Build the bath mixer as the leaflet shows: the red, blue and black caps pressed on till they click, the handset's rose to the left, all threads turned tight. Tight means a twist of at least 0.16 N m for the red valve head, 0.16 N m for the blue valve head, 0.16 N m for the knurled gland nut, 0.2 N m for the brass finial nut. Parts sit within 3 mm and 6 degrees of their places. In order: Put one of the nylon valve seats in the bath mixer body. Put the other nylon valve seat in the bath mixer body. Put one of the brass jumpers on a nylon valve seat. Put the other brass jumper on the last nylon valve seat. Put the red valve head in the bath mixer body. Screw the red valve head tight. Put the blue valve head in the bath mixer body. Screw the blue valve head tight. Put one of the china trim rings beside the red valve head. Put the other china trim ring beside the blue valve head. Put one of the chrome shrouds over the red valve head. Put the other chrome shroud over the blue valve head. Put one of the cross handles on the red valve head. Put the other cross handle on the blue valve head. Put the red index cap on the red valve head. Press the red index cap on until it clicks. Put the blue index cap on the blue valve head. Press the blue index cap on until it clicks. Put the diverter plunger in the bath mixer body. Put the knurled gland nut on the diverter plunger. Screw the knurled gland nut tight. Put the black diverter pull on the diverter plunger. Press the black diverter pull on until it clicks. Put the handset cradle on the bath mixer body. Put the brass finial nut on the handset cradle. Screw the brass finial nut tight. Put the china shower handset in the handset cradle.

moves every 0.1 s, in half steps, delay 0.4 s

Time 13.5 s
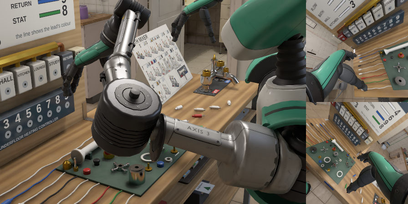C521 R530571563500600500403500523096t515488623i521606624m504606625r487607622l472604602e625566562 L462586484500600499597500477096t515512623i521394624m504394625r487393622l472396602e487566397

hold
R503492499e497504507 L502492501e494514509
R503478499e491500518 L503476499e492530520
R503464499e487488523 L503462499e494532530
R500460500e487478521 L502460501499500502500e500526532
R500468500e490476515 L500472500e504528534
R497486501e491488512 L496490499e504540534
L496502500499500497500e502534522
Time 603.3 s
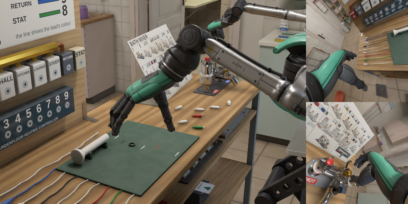C521 R569606715505597525418489556032t515523625i523570626m506570626r490540566l479539559e658574647 L493596453500600500600500499096t515512623i521394624m504394625r487393622l472396602e583577406

hold
hold
hold
B500501500
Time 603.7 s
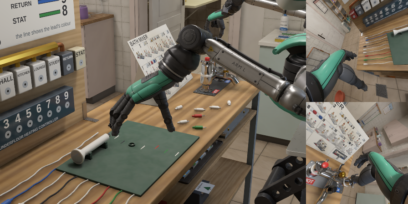C521 R569602715505597525418490556032t515523625i523570626m506570626r490540566l479539559e657572647 L493596453500600500600500499096t515512623i521394624m504394625r487393622l472396602e583577406

B503508500
B508522500
R494498493500500500500 B514536500
B517545500
B519549501
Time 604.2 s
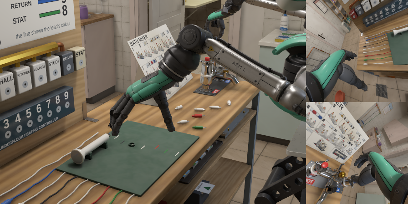C521 R569602715505597525418490557032t515523625i523570626m506570626r490540566l479539559e656572646 L492595453499600500600501499096t515512623i521394624m504394625r487393622l472396602e582577405

B518547501
B515538500
B509525500
B504511500
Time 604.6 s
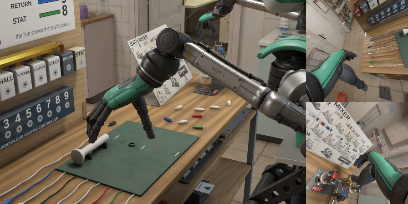C521 R552602701505597525418490556032t515523625i523570626m506570626r490540566l479539559e641572634 L476596439500600500600500499096t515512623i521394624m504394625r487393622l472396602e567577393

hold
R508502507
hold
hold
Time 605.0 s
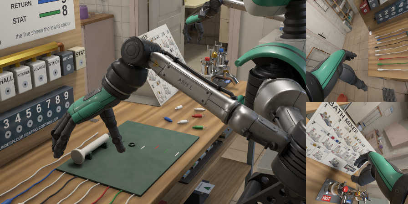C521 R542602693505597525418490556032t515523625i523570626m506570626r490540566l479539559e632572626 L467597431500600500600500499096t515512623i521394624m504394625r487393622l472396602e558577385

hold
hold
hold
hold
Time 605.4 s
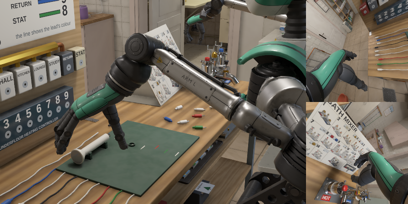C521 R543602694505597525418490557032t515523625i523570626m506570626r490540566l479539559e632572626 L468596432500600500600500499096t515512623i521394624m504394625r487393622l472396602e558577385

hold
R488498480t500497500i500503500m500503500e497514501 Le495516502
R475498460498500499500t500494500i500506500m500506500
R460500439496498500500
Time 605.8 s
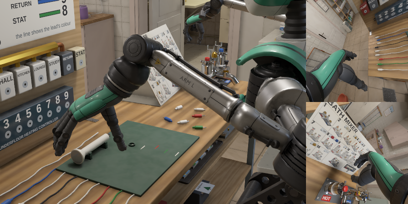C521 R544602694505597525418490556032t515523625i523570626m506570626r490540566l479539559e632572626 L468596432500600500600500499096t515512623i521394624m504394625r487393622l472396602e558577385

R446494420
R444502409496498500500
R442500403496498500500
R439500405496498500500
